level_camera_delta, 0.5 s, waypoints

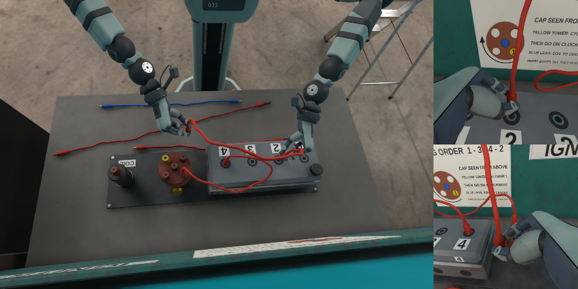R -40 633 299, 76 63 -14, -19 1 -98, 4, tips 13 28 104, 13 50 106, 6 38 52, -9 36 47. L 257 654 237, -65 65 -39, -51 0 86, 3, tips 13 -29 105, 13 -52 106, 5 -38 53, -8 -36 47. Base. Camera 829, 7 92 37, 100 -7 0

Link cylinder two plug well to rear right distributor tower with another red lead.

R500499500500500500496t501517494i503482493m500499500r500499501 L497521504500500501497t502478491i504522490m500500500r500500500 B500500500
